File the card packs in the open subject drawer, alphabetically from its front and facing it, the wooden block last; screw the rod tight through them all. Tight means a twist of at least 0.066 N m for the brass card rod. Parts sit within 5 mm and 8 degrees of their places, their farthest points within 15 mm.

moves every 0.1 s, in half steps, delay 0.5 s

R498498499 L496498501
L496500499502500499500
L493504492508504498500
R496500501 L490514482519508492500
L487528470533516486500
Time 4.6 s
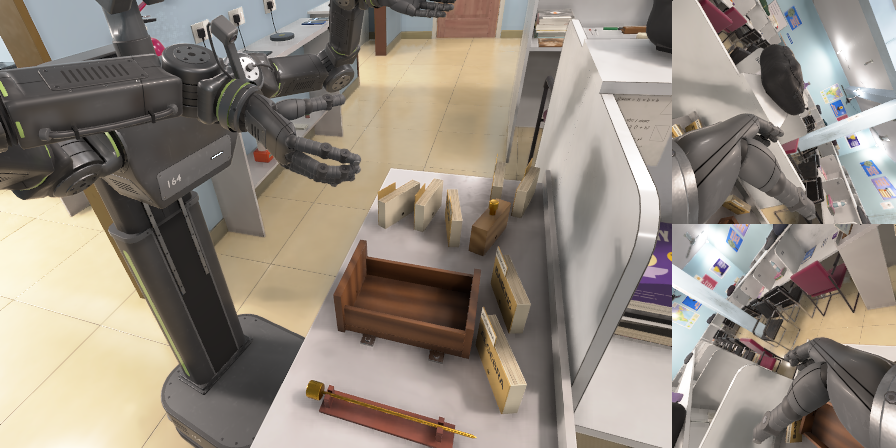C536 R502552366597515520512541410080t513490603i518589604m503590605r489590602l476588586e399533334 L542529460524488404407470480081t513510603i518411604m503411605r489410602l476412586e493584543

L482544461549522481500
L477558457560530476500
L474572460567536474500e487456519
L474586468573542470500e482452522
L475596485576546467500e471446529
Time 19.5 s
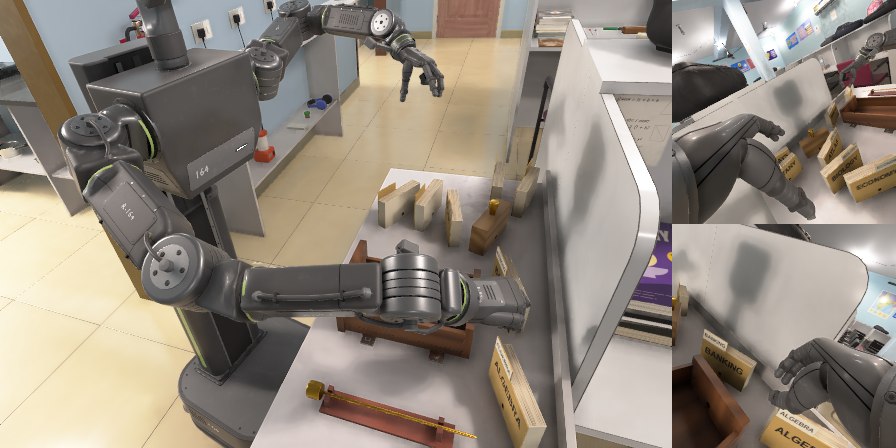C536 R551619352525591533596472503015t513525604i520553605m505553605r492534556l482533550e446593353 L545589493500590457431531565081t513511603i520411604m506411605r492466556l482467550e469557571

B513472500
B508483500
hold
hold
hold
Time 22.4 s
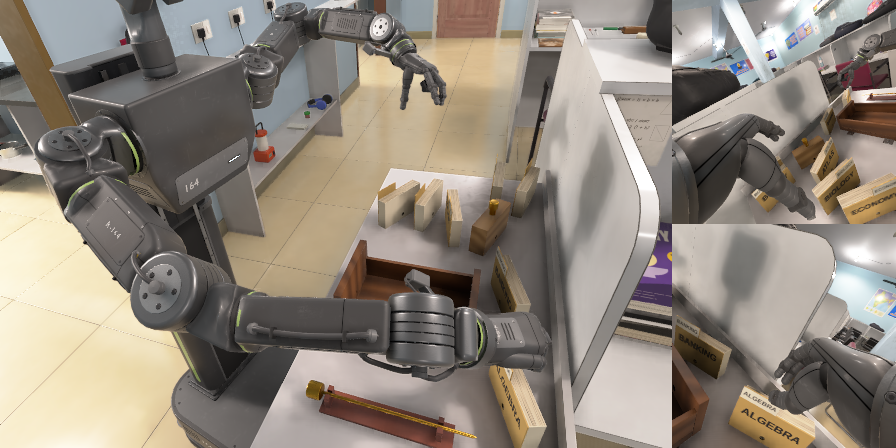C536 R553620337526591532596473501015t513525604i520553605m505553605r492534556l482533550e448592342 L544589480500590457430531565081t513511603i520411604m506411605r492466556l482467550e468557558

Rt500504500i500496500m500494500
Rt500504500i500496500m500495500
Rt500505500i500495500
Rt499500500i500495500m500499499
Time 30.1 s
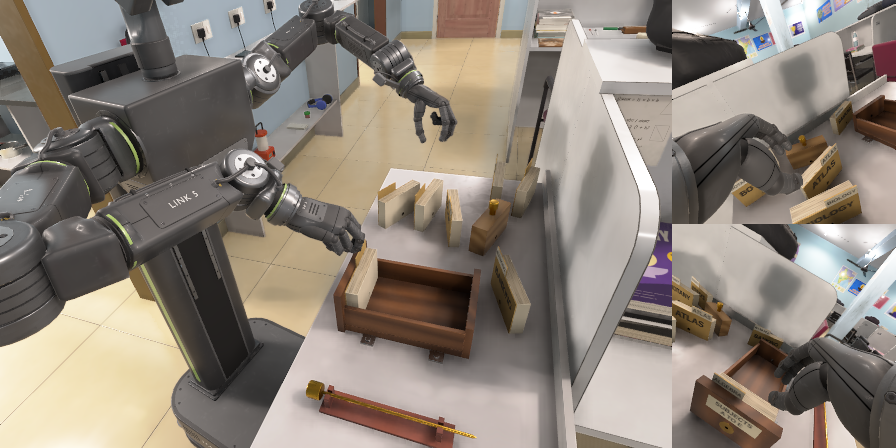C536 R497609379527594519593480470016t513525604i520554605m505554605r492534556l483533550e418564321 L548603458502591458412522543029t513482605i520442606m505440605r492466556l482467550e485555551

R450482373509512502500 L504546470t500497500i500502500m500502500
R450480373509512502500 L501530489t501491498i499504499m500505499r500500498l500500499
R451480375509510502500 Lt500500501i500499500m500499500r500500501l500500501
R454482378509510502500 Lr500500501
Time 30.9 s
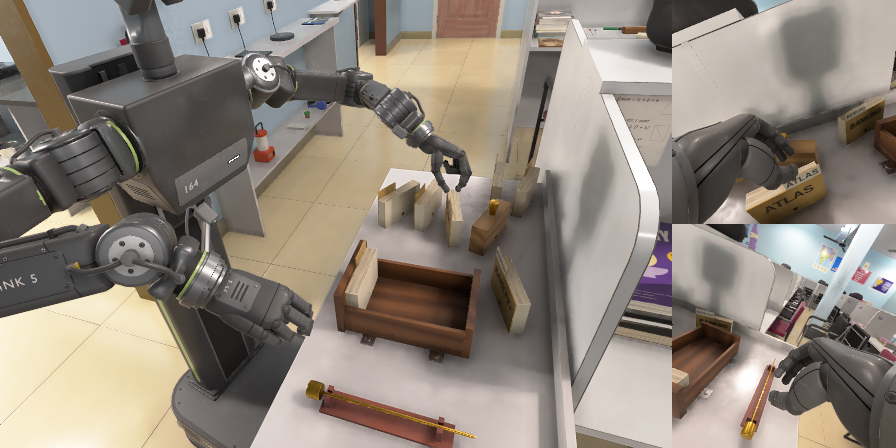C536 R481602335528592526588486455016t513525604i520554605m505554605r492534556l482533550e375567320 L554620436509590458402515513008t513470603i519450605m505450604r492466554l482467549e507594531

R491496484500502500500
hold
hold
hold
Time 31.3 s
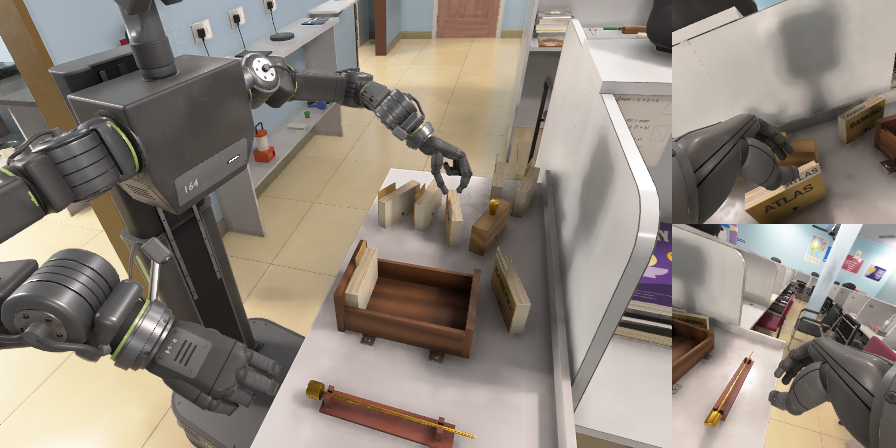C536 R474600316529591530586489450016t513525604i520554605m505554605r492534556l482533550e366569323 L554620436509590458402515512016t513475604i520447605m505446605r492466555l482467550e507595530

hold
hold
R499500504
R502500506 L501500504
hold
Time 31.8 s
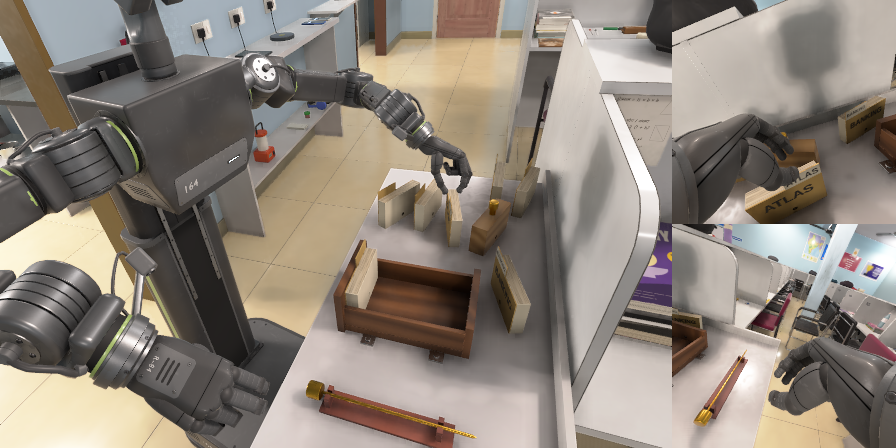C536 R472599313530591530585489449016t513525604i520554605m505554605r492534556l482533550e365569323 L554620436509590458402515512016t512475604i520447605m505446605r492466555l482467550e507595530

hold
R499498502
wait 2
L498514501
L497528503
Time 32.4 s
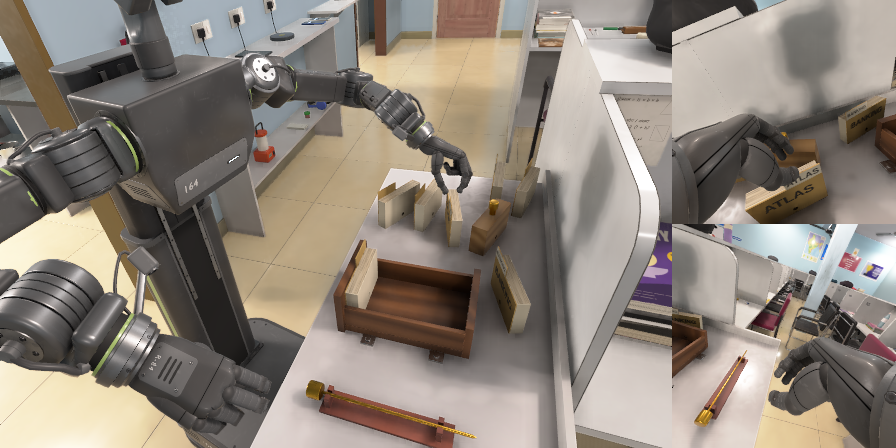C536 R473599313529591530585489449016t513525604i520554605m505554605r492534556l482533550e365569323 L555620436509590458402515512016t512475604i520447605m505446605r492466555l482467550e506594531

L497540503
L497542503t500497500i500503500m500503500
L498540501t500495500i500505500m500505500
L498534501i500505500m500505500
L498522501t500496500i500505500m500505500
Lt500496500i500505500m500505500
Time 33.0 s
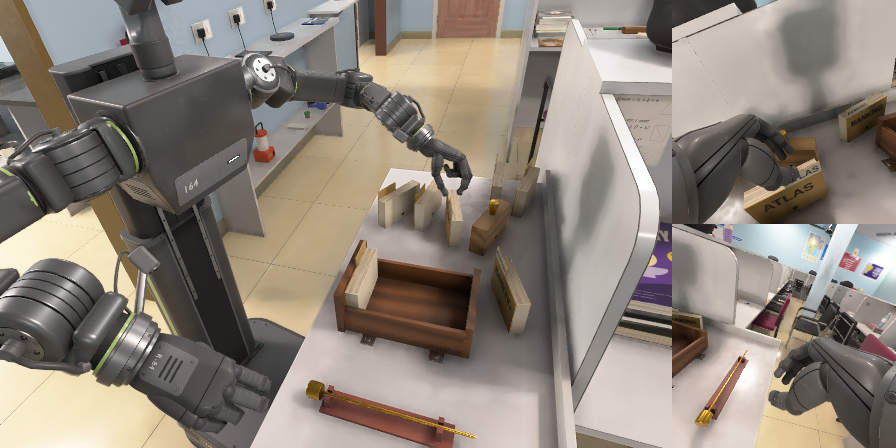C536 R473599313530591530585489449016t513525604i520554605m505554605r492534556l482533550e365569323 L555622436509590458402515513016t512475604i520447605m505446605r492466555l482467550e506595531

Lt500496500i500506500m500505500
Lt500499500i500503500m500502500
Lt502485494i498507497m499507496r500500499l501500499
Lt504470484i496513492m498514491r500500497l501500498
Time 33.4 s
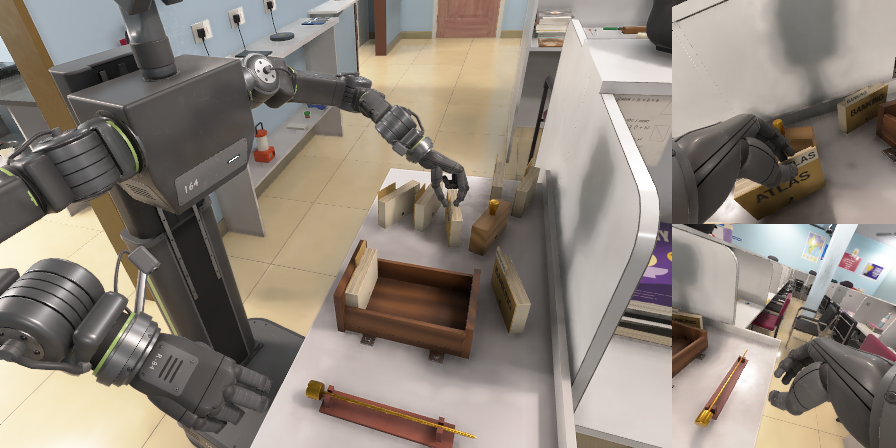C536 R473599313530591530585489449016t513525604i520554605m505554605r492534556l482533550e365569323 L555629437509590458402515513008t513471604i520451605m505451605r492466555l482467550e505598531

L499496502t506463474i495519488m498517488
L499480502t506465476m498515490l500500498
L499458502t505467479i494518491m498515492r500500498l500500498
L498434501t503474486i496515493m499512494r500500498
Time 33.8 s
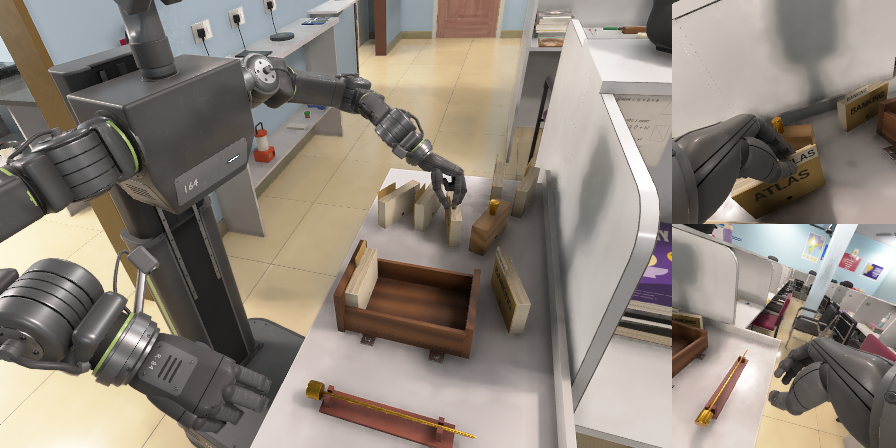C536 R473599313530591530585489449016t513525604i520554605m505554605r492534556l482533550e366569323 L555630437509590458402516512002t513469605i520456606m506454606r492466555l482467550e505598531

L491416492t503475487r500500498l501500498
L481404477501502498500t504473485i497517491m499513492r500500498
L461414453503506497500t506470482i497519490m500515491r500500498l500500498e536496454
L444440429505508496500t506467478i496521488m500516489r500500498e547498434
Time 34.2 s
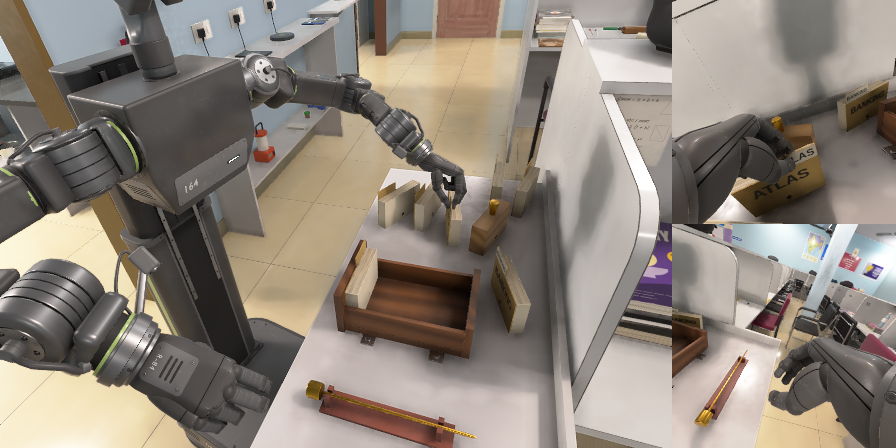C536 R473599313529591530585489449016t513525604i520554605m505554605r492534556l482533550e366569323 L555630437509590458402515512000t513465603i520457605m505457604r492466553l482467548e505598531

L430466410505510496500t506465477m498517489r500499498l500500498e553492420
L420482399505510496500l500499499e562454415
L417486397506512498500l500499499e566408414
L419488401506510498500e563374404
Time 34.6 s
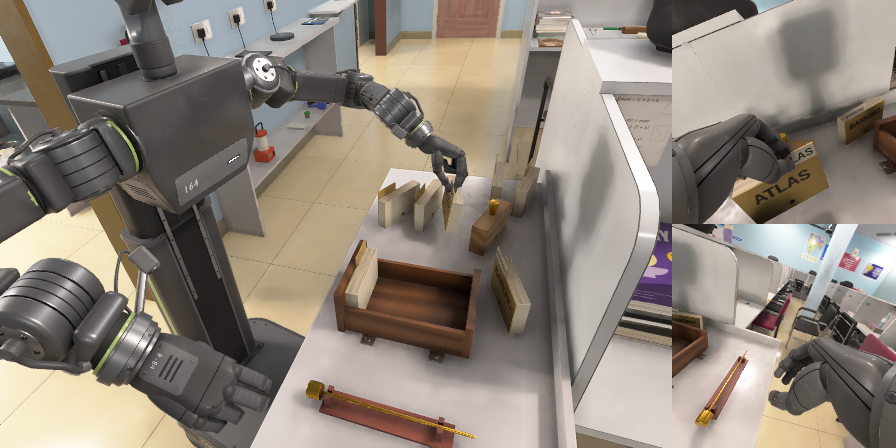C536 R473599313530591530585489449016t513525604i520554605m505554605r492534556l482533550e365569323 L554617435509590458402516513000t512465603i518456605m504457604r492466550l483467546e507595529

L422488404506510498500r499499499l500499499e553362390
L424490404507510496500e538366380
L424488404507510496500e519378367
L424488404507510496500e503392362
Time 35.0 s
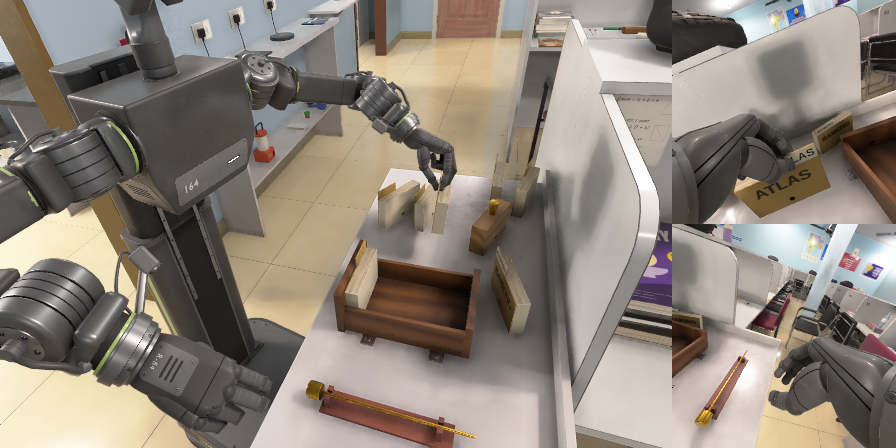C536 R473599313529591530585489449016t513525604i520554605m505554605r492534556l482533550e365569323 L543609421509591460403517518000t512465603i520457605m505456605r492466548l482467544e516593517

L424488406507510496500e489408364
L425490409505510496500e474410368
L439500426504508499500e468424393
L459514454502506499500e472444425
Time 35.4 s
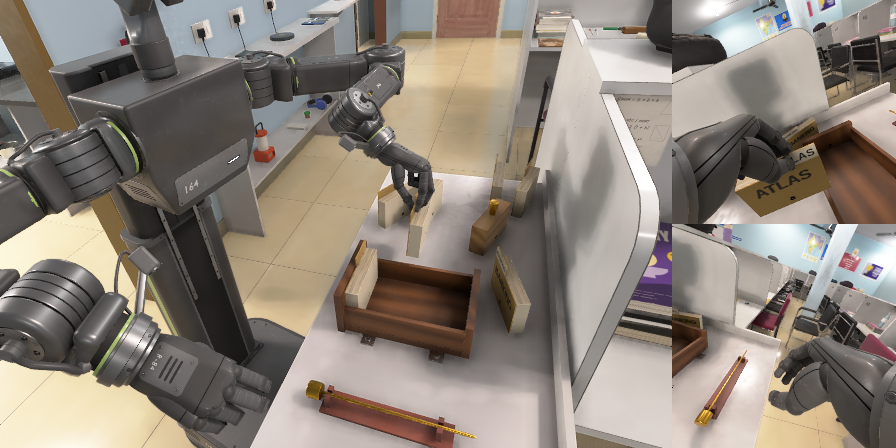C536 R473599313529591530585489449016t513525604i520554605m505554605r492534556l482533550e365569323 L528608403508593463405518525000t512465603i520457605m505456605r491465547l482465543e526572498

L481520478e481470458
hold
L499504502
hold
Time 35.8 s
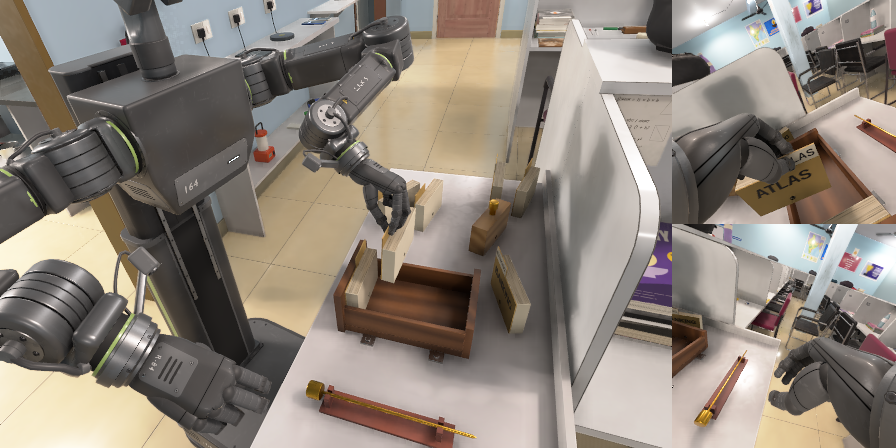C536 R473599313529591530585489449016t513525604i520554605m505554605r492534556l482533550e365569323 L515606386508594466407519531000t512465603i520457605m505456605r491465547l482465543e525554474

hold
hold
L489504505501494496500e487484477
L479510508502486491500e477474457
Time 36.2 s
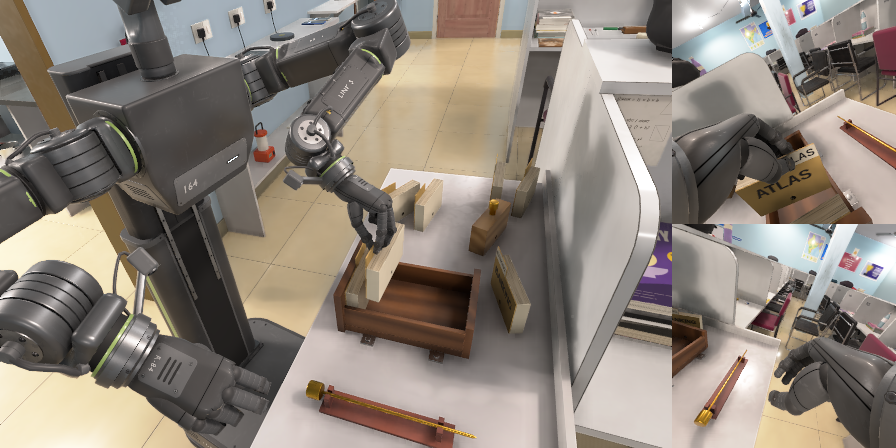C536 R473599313529591530585489449016t513525604i520554605m505554605r492534556l482533550e365569323 L510609380508594467408519533000t512465603i520457605m505456605r491465547l482465543e521547465

L472514510503484489500e466464441
L468518512503484489500e459460437
L474520512e464468450
L480522510e475482464
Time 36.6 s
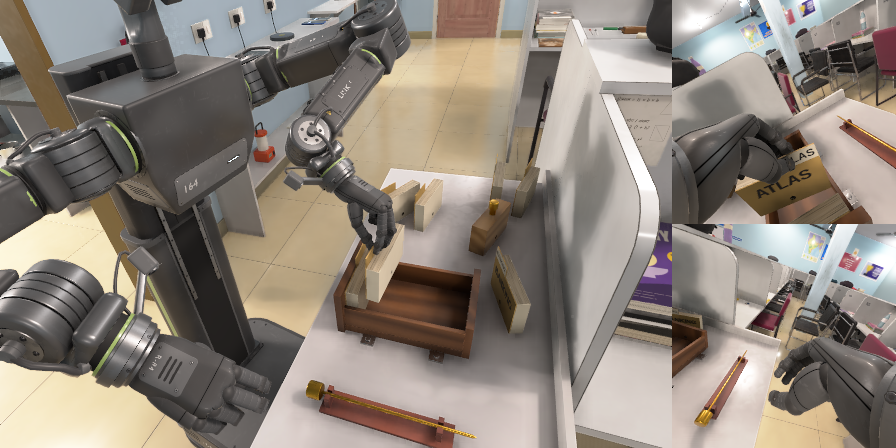C536 R473599313530591530585489449016t513525604i520554605m505554605r492534556l482533550e365569323 L510609380507594467408519533000t512465603i520457605m505456605r491465547l482465543e520547465

L486518502e484494473
L490512495e482492476
L493508492498500501500e483490478
L494506493e484490482
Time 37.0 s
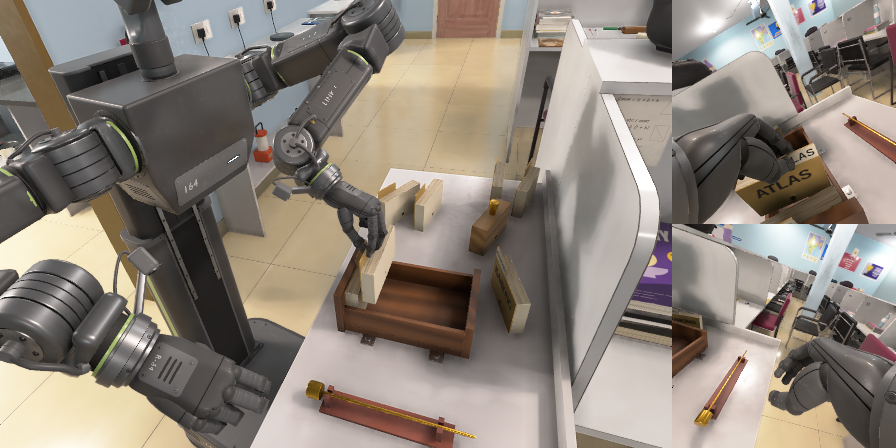C536 R473599313530591530585489449016t513525604i520554605m505554605r492534556l482533550e365569323 L506612381515594469406524526000t512465603i520457605m505456605r491465547l482465543e516541456

L496506499496500501500e493496492
L499508504494500502500e502504499
L501510510492500502500e507510504
L501512512492500502500
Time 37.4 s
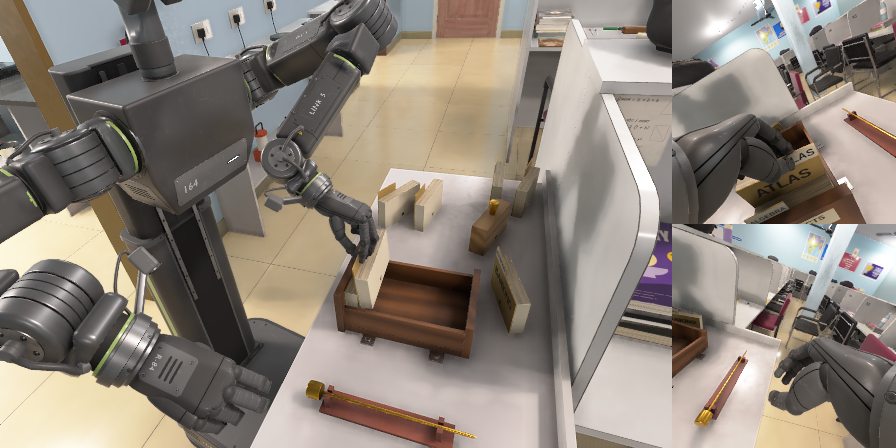C536 R473599313529591530585489449016t513525604i520554605m505554605r492534556l482533550e365569323 L504615381517594470406525524000t512465603i520457605m505456605r491465547l482465543e512539451

L502516514492500502500
L505516515493500504500
L503512512
hold
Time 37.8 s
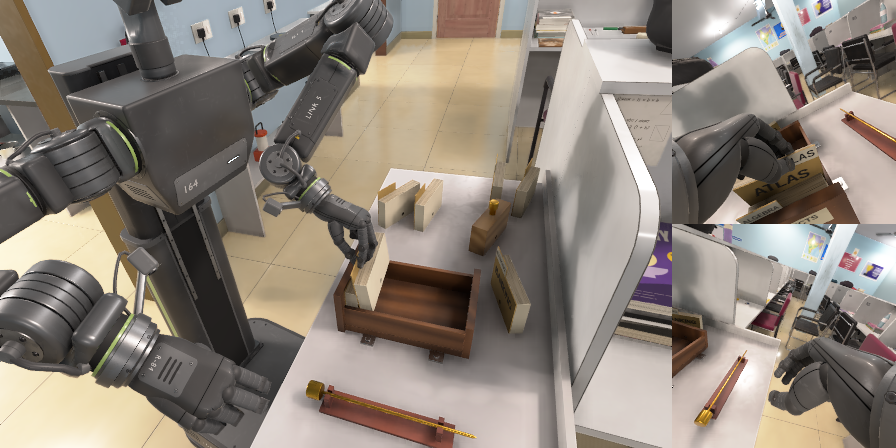C536 R473599313530591530585489449016t513525604i520554605m505554605r492534556l482533550e365569323 L503617380517593468406525524000t512465603i520457605m505456605r491465547l482465543e510538449

hold
hold
L499506504501500502500
L501514504502500506500
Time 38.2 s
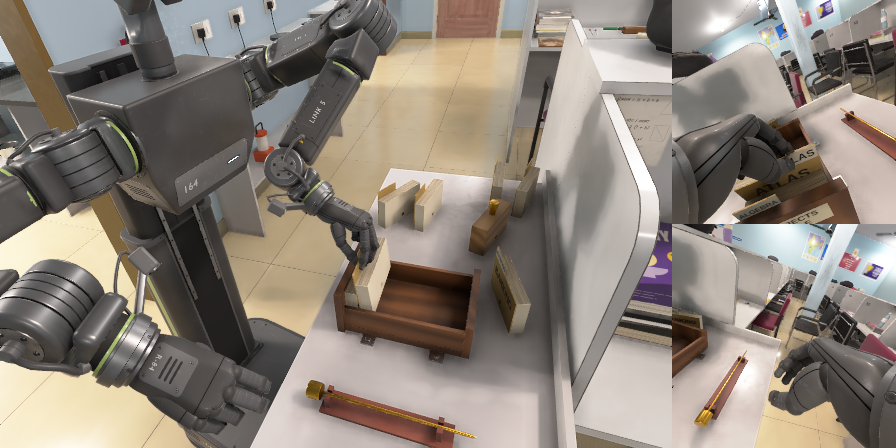C536 R473599313530591530585489449016t513525604i520554605m505554605r492534556l482533550e365569323 L504619382515592464406525523000t512465603i520457605m506456605r491465547l482465543e512540450

L503522503503500510500
L503526503503500512500t505473484i495516491m498514491r500499500
L501524504503500510500t501490496i498506497m499505497
L499518504t500501500i500499500m500499500r500501500e504508499
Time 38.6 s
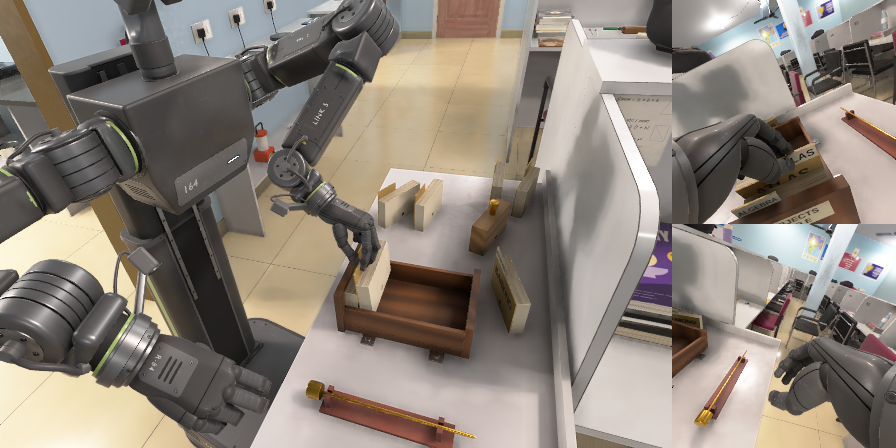C536 R473599313530591530585489449016t513525604i520554605m505554605r492534556l482533550e365569323 L504620382515592463406524522000t512465603i520457605m506456605r491465547l482465543e513541451

L499510504t500501500i500498500m500499500r500501500
Lt500501500i500498500m500499500
Lt500502500i500498500m500498500
Lt500505500i500494500m500494500r500500501l500500501
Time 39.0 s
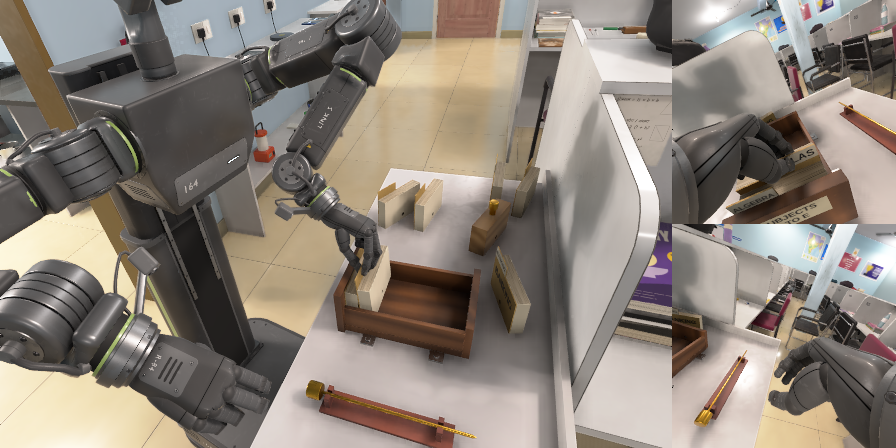C536 R473599313530591530585489449016t513525604i520554605m505554605r492534556l482533550e365569323 L505624383510593464405520523000t512465603i520457605m506456605r491465547l482465543e514543452

Lt500507500i500493500m500492500r500501503
Lt500506501m500492500l500501503
Lt500506501m500497500r500501505l501503504
Lr500500504l501501504
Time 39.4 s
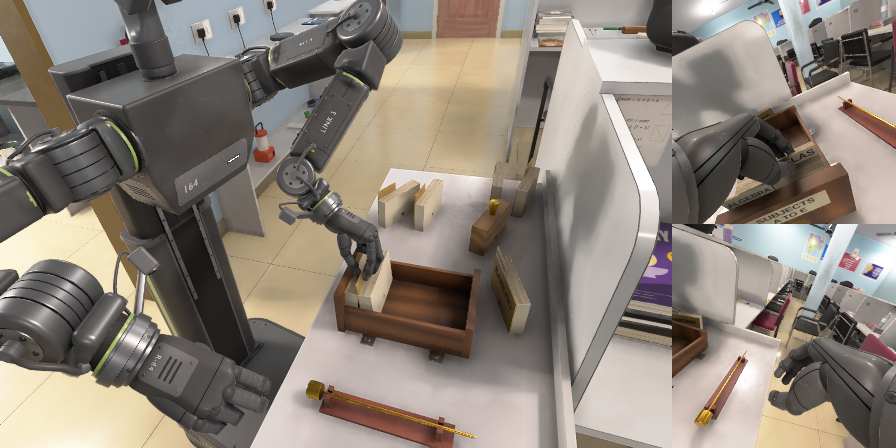C536 R473599313530591530585489449016t513525604i520554605m505554605r492534556l482533550e365569323 L505626383508593465404517523000t512467604i520454605m506454605r491465547l482465543e514544451

L499490502t500505501m500501500r500500503
L499474502t500505501r500500502l500500502
L501450502t500503501m500501500r500500502
L505428503t500499500l500500501e490452530
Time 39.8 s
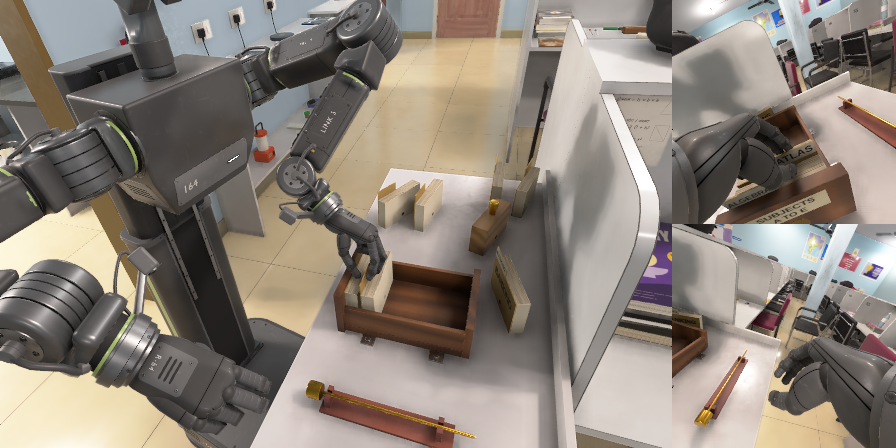C536 R473599313530591530585489449016t513525604i520554605m505554605r492534556l482533550e365569323 L505626383508593465404517523012t512472603i520448605m506446605r491466549l481466544e515544451

L526426505500498500500l500500501e494452542
L559440508498494499500e502466549
L590464509498490499500e513488550
L612484511497490497500e518504547
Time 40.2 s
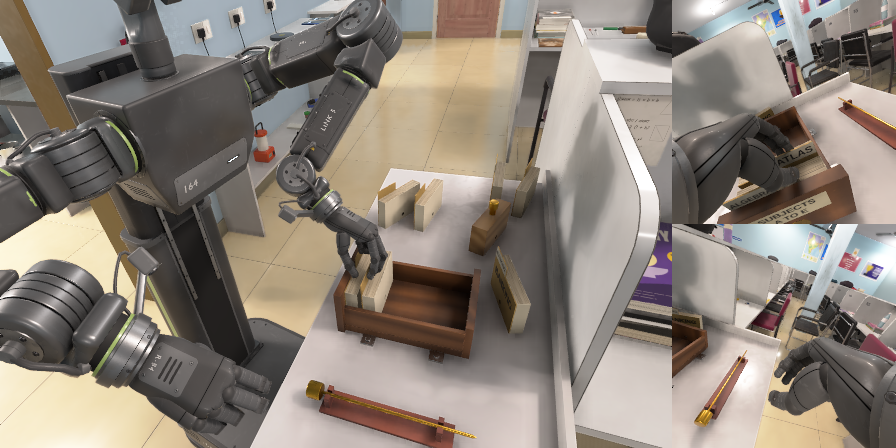C536 R473599313530591530585489449016t513525604i520554605m505554605r492534556l482533550e365569323 L505625383508593465404517523018t512476604i520447605m506446605r492466554l482467548e514543452

L622500512497488497500e520516540
L622504512497488497500e529536542
L622506512496488495500e530546539
L622506512496488495500e532558538
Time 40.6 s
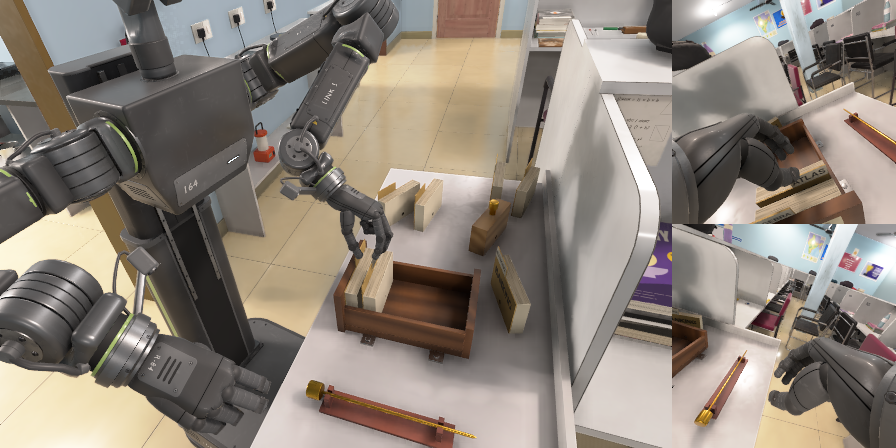C536 R472599313530591530585489449016t513525604i520554605m505554605r492534556l482533550e365569323 L509614383509593465404517522017t513476605i520447605m506446605r492466555l482467550e514536459

L625508513496488495500e528560531
L625508513497488497500e521550521
L619512513496488495500e515542508
L607518510496490495500e510534497
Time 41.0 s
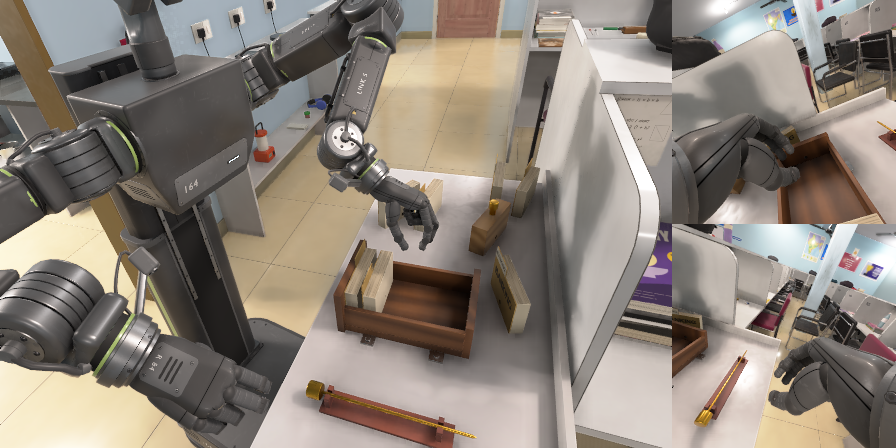C536 R473599313530591530585489449016t513525604i520554605m505554605r492534556l482533550e365569323 L529612384512593464403519515017t513476605i520447605m506446605r492466555l482467550e517538467

L579526508497492497500e510540491
L547534505e511548495
L522530504e510546499
L507518504e506530500
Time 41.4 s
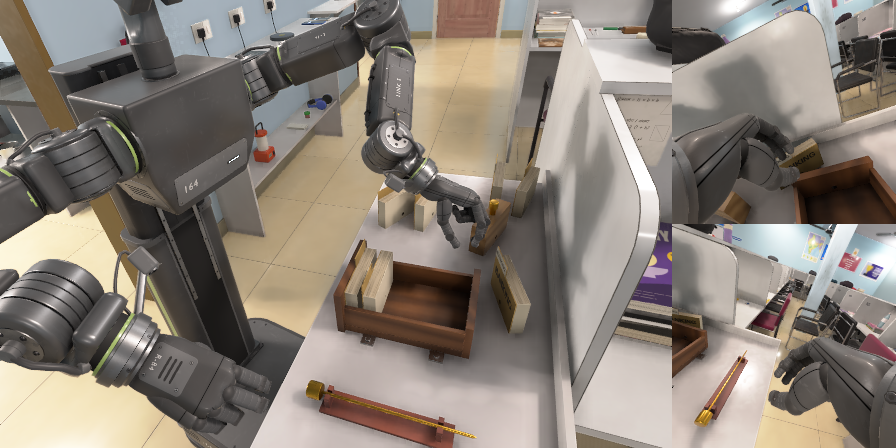C536 R473599313530591530585489449016t513525604i520554605m505554605r492534556l482533550e365569323 L551614385516592464402520508017t513476605i520447605m506446605r492466555l482467550e522547472

Le502512499
hold
hold
L499514502
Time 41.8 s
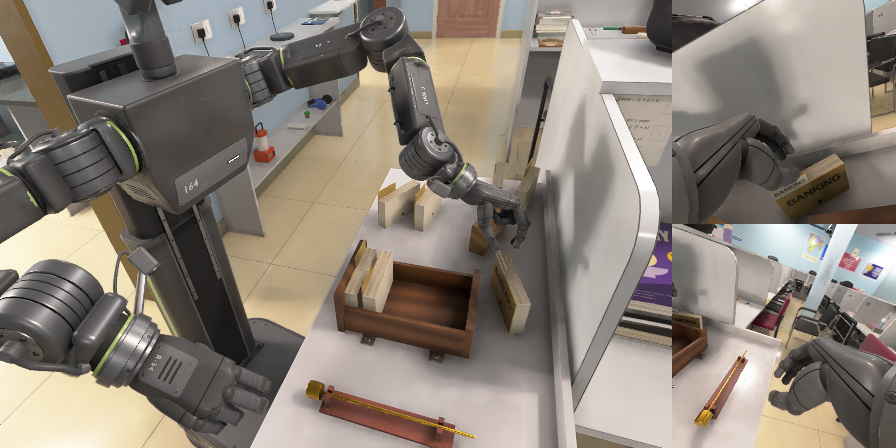C536 R473599313530591530585489449016t513525604i520554605m505554605r492534556l482533550e365569323 L566618386519591463402522503017t513476605i520447605m506446605r492466555l482467550e524553472

L499530502499498498500
L499540502
L499542502t500497500i500502500m500502500
L499538502t500495500i500505500m500505500
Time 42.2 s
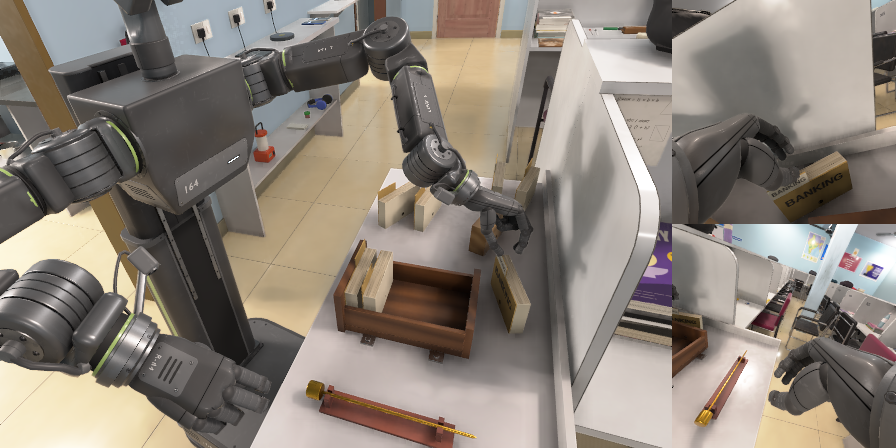C536 R473599313530591530585489449016t513525604i520554605m505554605r492534556l482533550e365569323 L567620386520591463403522503017t513476605i520447605m506446605r492466555l482467550e525557473

L497534503t500495500
L499522502t500495500i500505500m500505500
Lt500495500i500505500m500505500
Lt500495500i500505500m500505500
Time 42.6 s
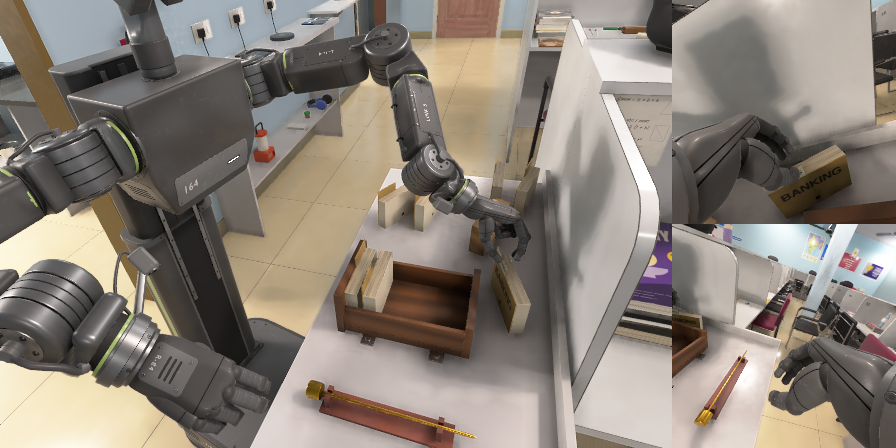C536 R473599313530591530585489449016t513525604i520554605m505554605r492534556l482533550e365569323 L567625386521591463403523502016t513475604i520447605m506446605r492466555l482467550e525559472

Lt500499500i499505500m500505500
L499500504t501491497i499503499m499504498
Lt503475488i497510494m498510493r500500498l501500498
Lt505463477i495517490m498516489
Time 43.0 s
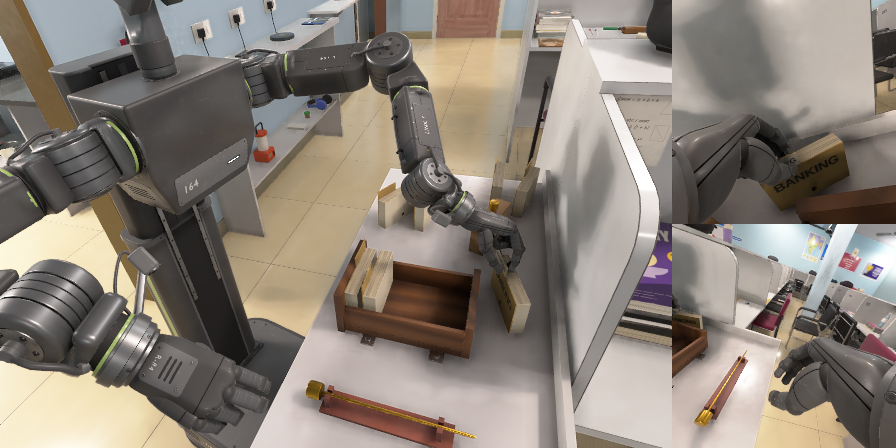C536 R473599313530591530585489449016t513525604i520554605m505554605r492534556l482533550e365569323 L567630386521591463403523502006t513470605i520452605m506451605r492466555l482467550e525563471

L499492502t505464477i495518490r500500497e498490494
L499478502t504471484i496515493m500511494l501500498
L499454502t503474486i496514493m500510495r500500498
L499430502r500500498l500500498
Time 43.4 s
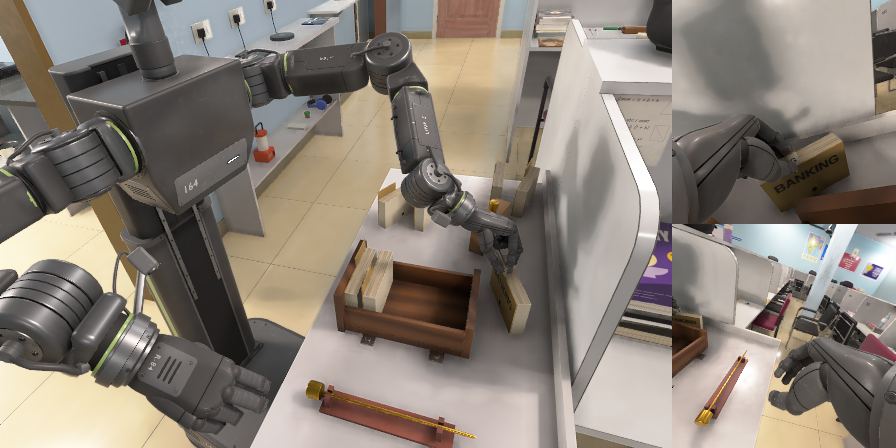C536 R472599313530591530585489449016t513525604i520554605m505554605r492534556l482533550e365569323 L567630386521591463403523502000t513468605i520456606m505456605r492466555l482467550e525564471

L492406502498502501500t504472484i496516491m499511493r500500498l500500498e494448516
L482390503t505469481i496518490m499513492r500500498e490436522
L456396505496508501500t506466477i495519489m499515490r500500498l500499498e490440530
L421422507494514500500t506464476i495519489m499516490r500499498e492456536
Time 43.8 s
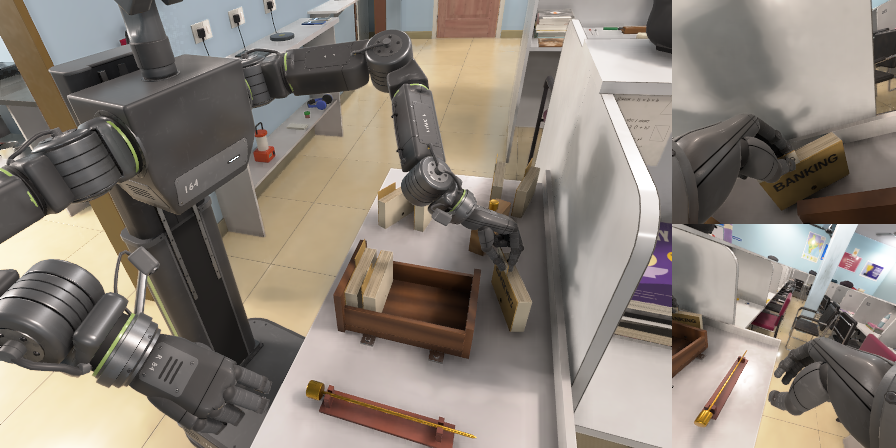C536 R473599313529591530585489449016t513525604i520554605m505554605r492534556l482533550e365569323 L567629386521591463403523502000t513465604i520456605m505456604r492466552l483467547e525562471

L392454507491520498500e495472539
L375478508489524499500i495520488r500499499l500499499e497486532
L369490507489524499500e500494527
L367496508488526501500e499496519
